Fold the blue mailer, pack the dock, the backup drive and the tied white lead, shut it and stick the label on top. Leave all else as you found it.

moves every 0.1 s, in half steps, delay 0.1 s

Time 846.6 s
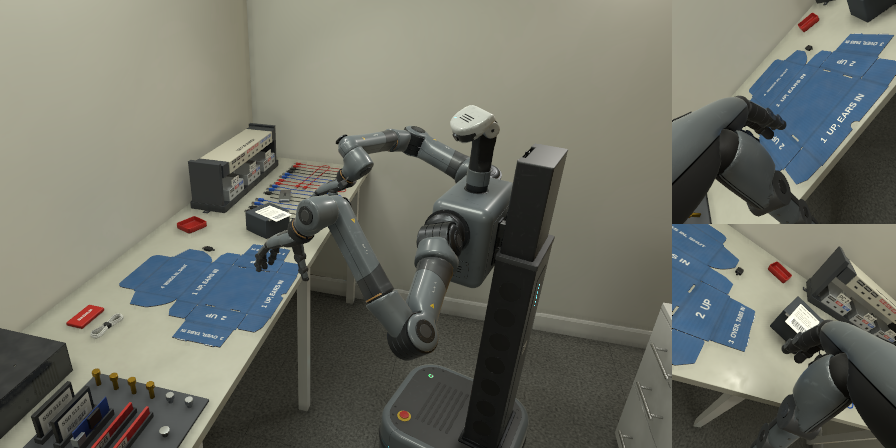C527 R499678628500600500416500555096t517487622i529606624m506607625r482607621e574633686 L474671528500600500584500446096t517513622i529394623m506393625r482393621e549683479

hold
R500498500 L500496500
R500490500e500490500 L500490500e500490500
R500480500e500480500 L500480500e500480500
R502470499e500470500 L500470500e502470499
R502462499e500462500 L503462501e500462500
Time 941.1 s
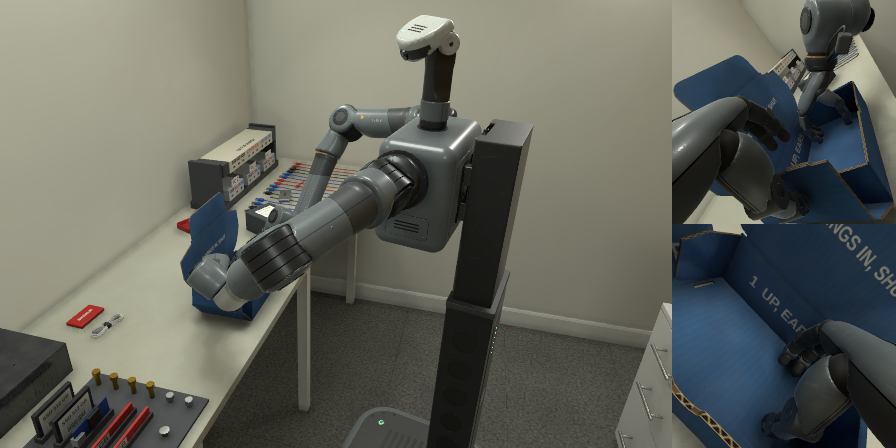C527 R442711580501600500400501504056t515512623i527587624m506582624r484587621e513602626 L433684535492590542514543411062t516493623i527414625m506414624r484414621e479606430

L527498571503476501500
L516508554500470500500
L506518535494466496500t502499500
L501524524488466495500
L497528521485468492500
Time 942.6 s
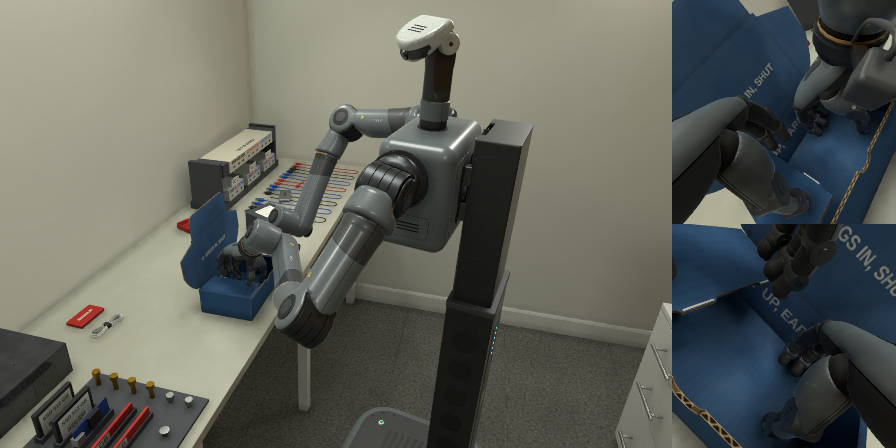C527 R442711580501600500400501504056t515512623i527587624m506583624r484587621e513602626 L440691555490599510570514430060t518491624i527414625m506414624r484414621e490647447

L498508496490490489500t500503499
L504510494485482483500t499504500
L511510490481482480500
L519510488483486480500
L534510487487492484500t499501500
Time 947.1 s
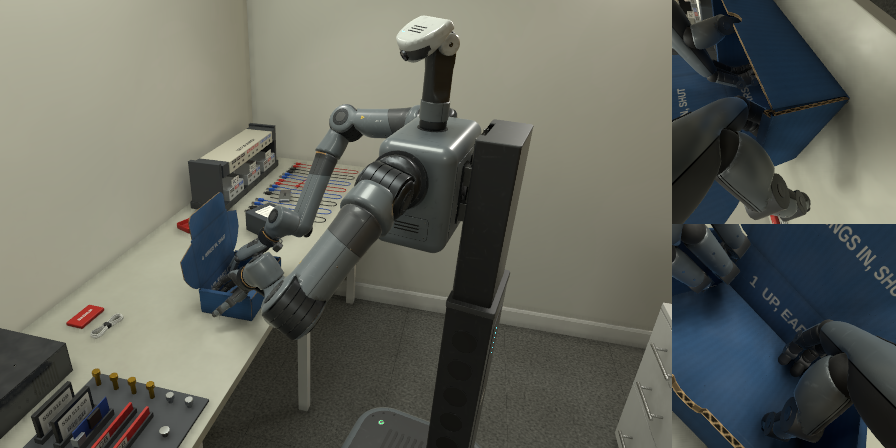C527 R442711580501600500400501504056t515512623i527587624m506583624r484587621e513602626 L428703536425564484506483402062t517492624i527414625m506413624r484415621e486637440

L478504505495504534500
L484504504497502520500r500499500
Li500502500m500502500
Lr500498500
hold
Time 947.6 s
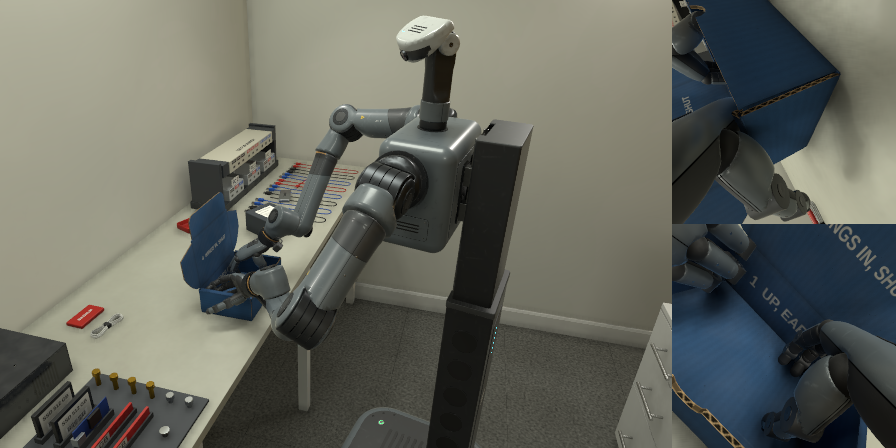C527 R442711580501600500400501504056t515512623i527587624m506583624r484587621e513602626 L424702536412545485508482402062t517492624i527413625m506414625r484415621e490643441

Li499509500
Li499514500
hold
Li499510500
hold
hold
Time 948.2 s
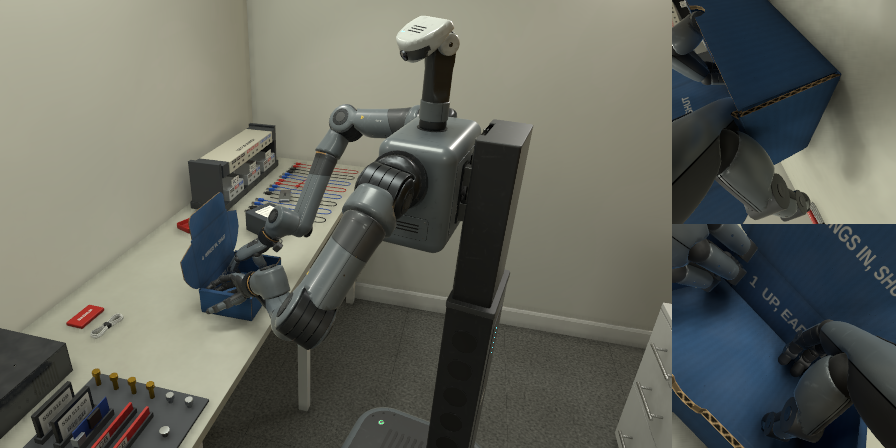C527 R442711580501600499400501504056t515512623i527587624m506583624r484587621e513602626 L424703537412545485508482402059t517492624i527418625m506415625r484414621e490643442

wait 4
L495508498513496500500
L497514499526492498500
L497516499525492496500
L496520497519494497500
L496524497
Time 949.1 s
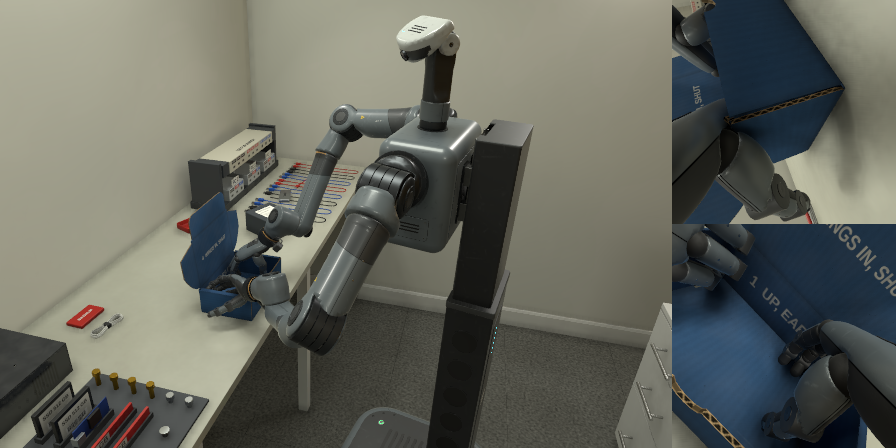C527 R442711580501600500400501504056t515512623i527587624m506583624r484587621e513602626 L424704537413548488512497401058t517492624i526421625m506415625r484414621e495646441

L495528496500496500500
R508536503 L495530496497496499500
R508536503 L496532493496496500500
L495534491494494501500
L495536491492494502500
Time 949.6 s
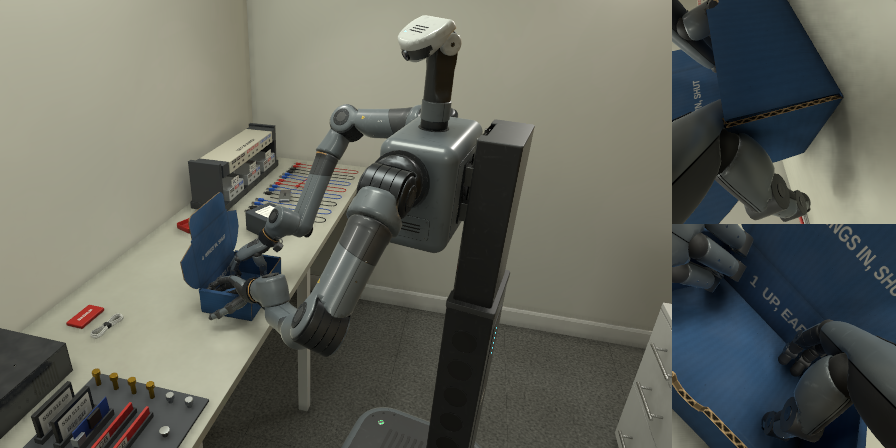C527 R442711580501600500400501504056t515513623i527588624m506583624r484587621e513602626 L425706537415552488514499401058t517492623i526421625m506415624r484413621e496647442

L495538491493494504500
L495538489493494504500
hold
L493534490
hold
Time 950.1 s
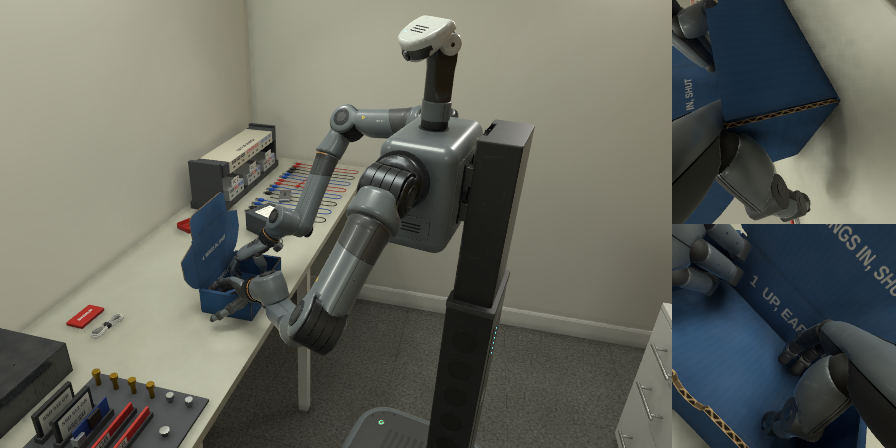C527 R442711580501600500400501504056t515513623i527588624m506584624r484587621e513602626 L425707536418556486515497401059t517493623i527420625m506415624r484412621e495647442

hold
hold
L491508500486510516500i500503500r500501500
L489482505480524517500i500501500m500501500r500501500e474472489
L494460510488522504500t500501500i500499500m500499500r500498500e461452481
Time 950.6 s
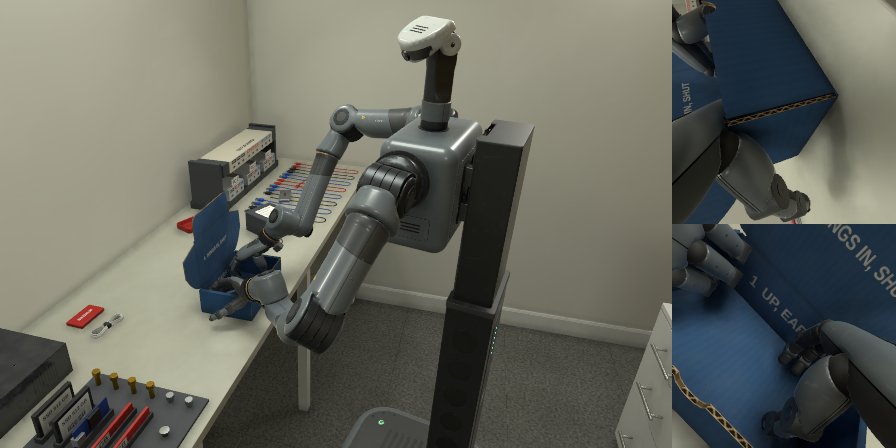C527 R442711580501600500400501504056t515513623i527587624m506583624r484587621e513602626 L425706537417554488508492401058t517493623i526421625m506415624r484413621e494645441

L501446511503514479500t500502500i500497500m500497500r500497500
L509444509510504459500t500501500i500497500m500498500r500499500
L510448506515498450500t500499500i501494500m500499500r500501500
R510536502 L507458492519488450500t500499500m500501500r500503500
L502466477524478454500i500497499
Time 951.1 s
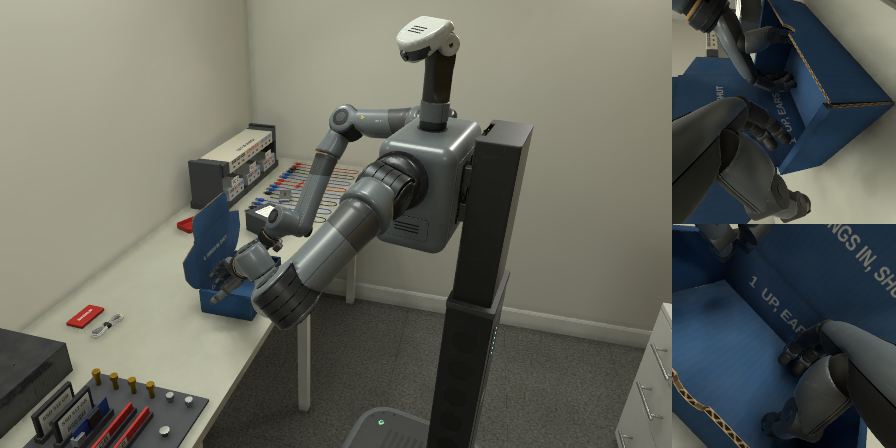C527 R442711580501600500400501504056t515512623i527587624m506582624r484587621e513602626 L428693538435576498499498400062t517493623i527415625m506413624r484411621e482627436

R511536504 L497472468525472456500
L494474462523470457500
L489476461524468459500
L485476458522466460500
L472478454518464460500
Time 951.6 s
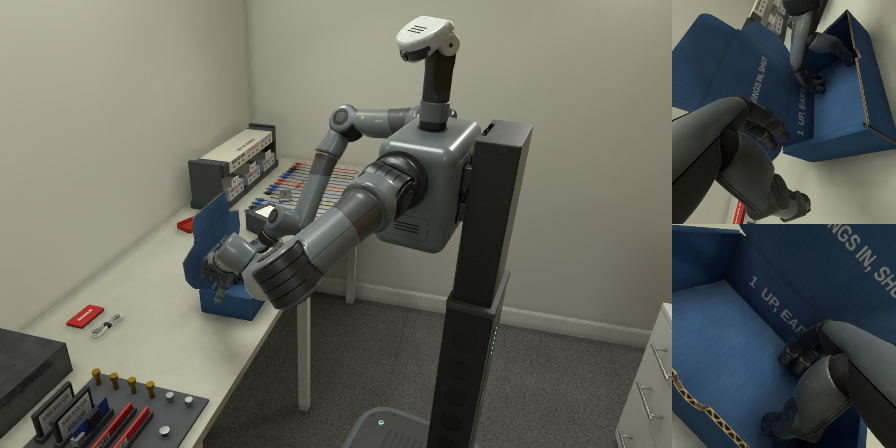C527 R442711580501600500400501504056t515512623i527587624m506583624r484587621e513602626 L429685528469595506529515405062t517493623i527414624m506414625r484413621e483611428

L459480451516460461500
L451480448514458461500
L451480448514460461500
L450488463515458463500
L447496484517456467500
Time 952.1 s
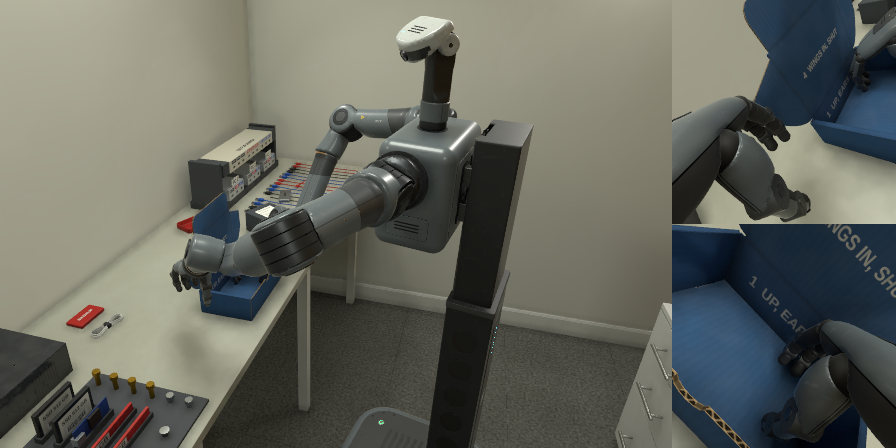C527 R442711580501600500400501504056t515512623i527587624m506583624r484587621e513602626 L420679515501599515566511425062t517493623i527414624m506414625r484413621e484595426

L446508509520456469500
L447518529524456472500
L465534542527458473500
L482544545528462477500
R510536502 L494534528518476486500
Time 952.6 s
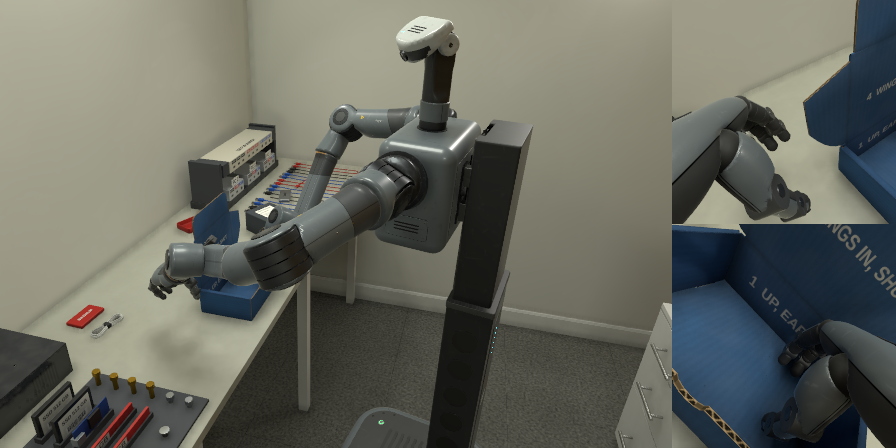C527 R442711580501600499400501504056t515512623i527587624m506583624r484587621e513602626 L410682521517590540591501459062t517493623i527414624m506414625r484413621e480604429

L496514511507490496500
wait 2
L495504503
hold
L493506504
hold
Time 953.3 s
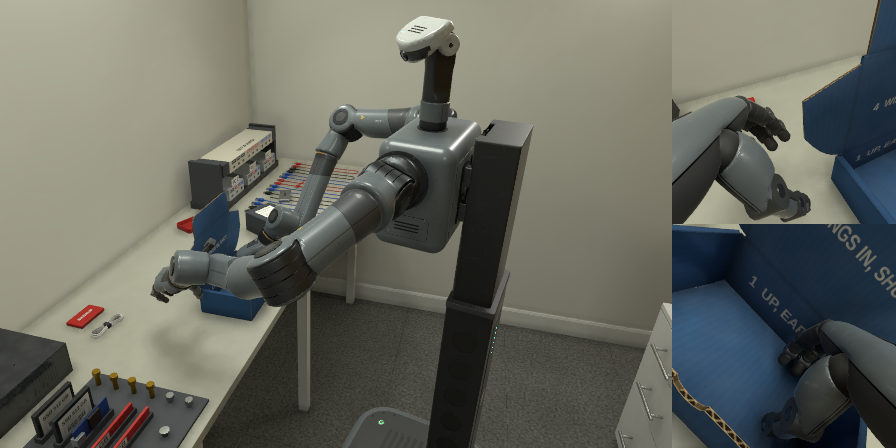C527 R442711580501600500400501504056t515512623i527587624m506583624r484587621e513602626 L410685523517587547594501466062t517493623i527414624m506414625r484413621e481611430

L493506504
hold
hold
L510510524
L528516542499502498500
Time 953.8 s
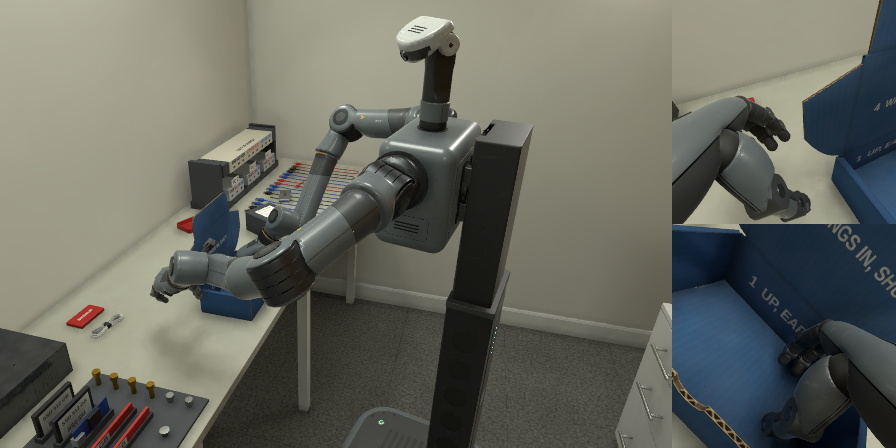C527 R442711580501600500400501504056t515512623i527587624m506583624r484587621e513602626 L410685523517587547594501466062t517493623i527414624m506414625r484413621e481612430

L544518529
L552514509
L556512508
L556512517
L550508533i500503500e519526497
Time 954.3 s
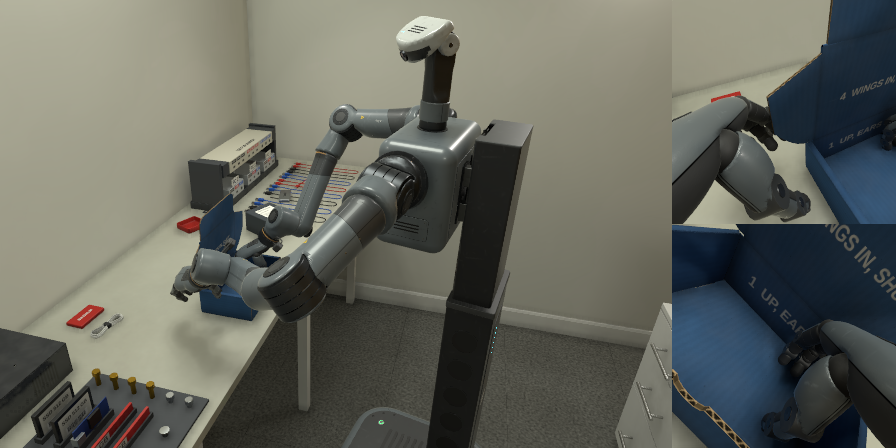C527 R442711580501600500400501504056t515512623i527587624m506582624r484587621e513602626 L422688529517587547594500466063t517493623i527412624m506414625r484413621e486618428

R511536504 L545504549500500500500i500504501e513536507
L533502555503490505500e526566516
L521500554504478512500
L511500553505472513500i500503500
L500500554505470515500
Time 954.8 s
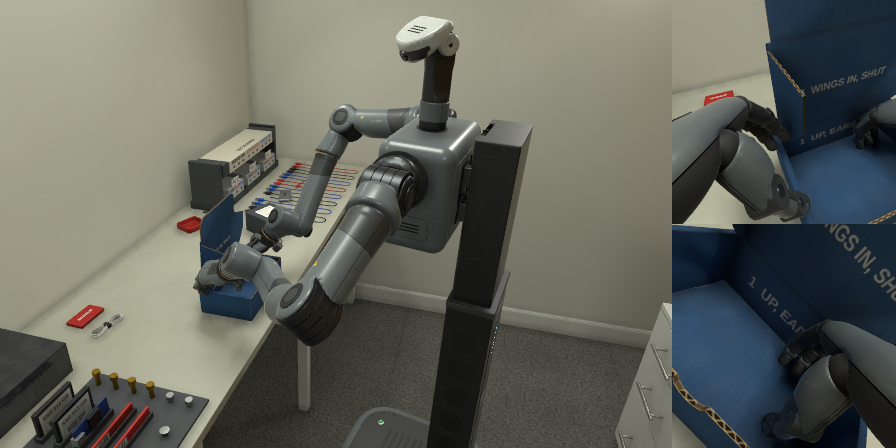C527 R442711580501600500400501504056t515512623i527587624m506582624r484587621e513602626 L432688538508587549597505475062t517493623i527415625m506414625r484413621e494633430

L491502556504470516500
L482504556503470514500i500499500
L469508554502476513500i500498500
L460512549500482509500i500497500e491538565
L468510534500490504500e485518541
